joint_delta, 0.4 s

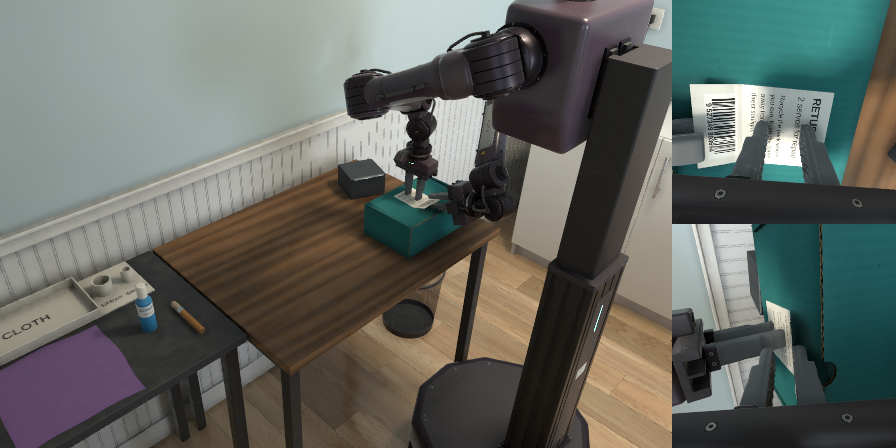R joints 53 -1 -136 92 -35 -109 81, 329 -2 879, 94 -1 -35, -35 1 -94, 16. L joints 66 11 -102 83 -69 -23 70, 404 -2 871, 4 0 -100, 100 0 4, 28. Torso joints 871. Base. Camera -494 1148 1720, 61 -57 -55, -68 -73 0

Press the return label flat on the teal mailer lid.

R494504503511502484495500 L497499498493504502494501 B500500500
